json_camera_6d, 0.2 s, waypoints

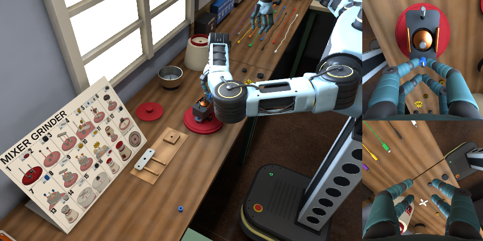R 384 -449 1322, 0 71 70, 44 63 -64, 36, tips 19 -26 131, 19 26 131, -19 26 131, -19 -26 131. L 130 -115 1104, 0 71 70, -77 -45 45, 8, tips 19 12 131, 19 -12 131, -19 -7 130, -19 4 130. Base. Camera 815, 0 -71 -70
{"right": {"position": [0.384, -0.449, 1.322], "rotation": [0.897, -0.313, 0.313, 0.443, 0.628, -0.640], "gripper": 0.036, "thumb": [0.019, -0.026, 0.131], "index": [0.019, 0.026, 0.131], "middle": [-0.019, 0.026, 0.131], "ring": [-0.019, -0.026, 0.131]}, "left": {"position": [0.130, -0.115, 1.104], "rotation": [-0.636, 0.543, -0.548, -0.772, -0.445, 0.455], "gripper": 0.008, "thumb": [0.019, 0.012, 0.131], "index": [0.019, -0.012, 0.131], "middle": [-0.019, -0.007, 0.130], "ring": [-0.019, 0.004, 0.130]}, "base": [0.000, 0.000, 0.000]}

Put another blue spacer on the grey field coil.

{"right": {"position": [0.384, -0.449, 1.322], "rotation": [0.899, -0.313, 0.306, 0.437, 0.633, -0.638], "gripper": 0.036, "thumb": [0.019, -0.026, 0.131], "index": [0.019, 0.026, 0.131], "middle": [-0.019, 0.026, 0.131], "ring": [-0.019, -0.026, 0.131]}, "left": {"position": [0.130, -0.112, 1.107], "rotation": [-0.638, 0.542, -0.547, -0.770, -0.447, 0.455], "gripper": 0.000, "thumb": [0.019, 0.004, 0.128], "index": [0.017, 0.001, 0.126], "middle": [-0.019, 0.004, 0.125], "ring": [-0.019, -0.007, 0.125]}, "base": [0.000, 0.000, 0.001]}
